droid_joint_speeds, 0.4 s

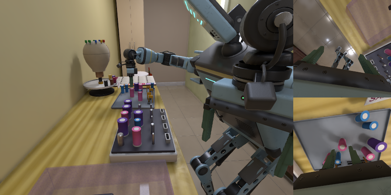R joints 128 80 -84 97 -88 100 -151, 465 -515 104, 0 0 -100, -21 -98 0, 41. L joints 19 125 31 119 126 -85 69, 404 331 220, 0 0 -100, 47 -88 0, 110. Torso joints 313. Base. Camera 619 498 414, -23 -90 -38, -97 26 -2

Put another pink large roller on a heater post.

[-0.05, 0.02, -0.02, 0.00, -0.02, -0.06, -0.02, 0.63, 0.00, 0.00, 0.00, 0.00, 0.00, 0.00, 0.00, 0.00, 0.000, 0.000, 0.000, 0.000]
